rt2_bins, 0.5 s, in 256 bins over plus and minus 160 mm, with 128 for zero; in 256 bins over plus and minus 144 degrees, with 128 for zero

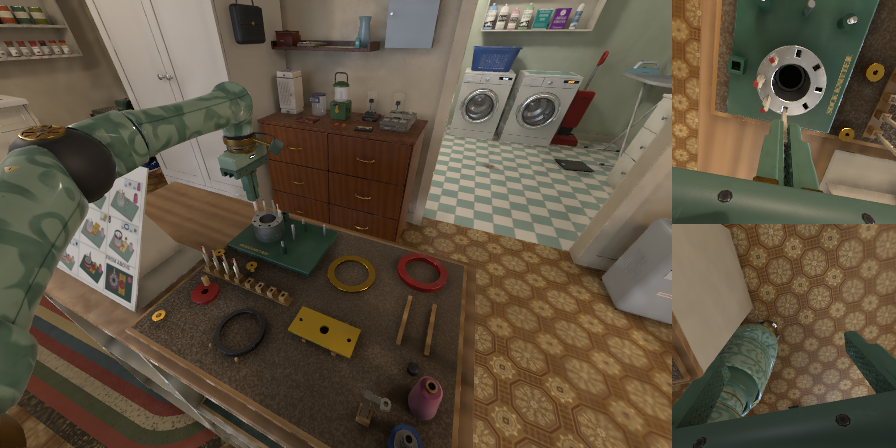R 402 -363 232, -1 0 -100, 0 -100 0, 110. L 617 455 141, 0 0 -100, -100 1 0, 4. Base. Camera 197 36 470, 73 33 -60, 41 -91 0

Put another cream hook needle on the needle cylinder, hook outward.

0 128 128 128 128 128 128 0 128 128 123 128 128 128 255 128 128 128
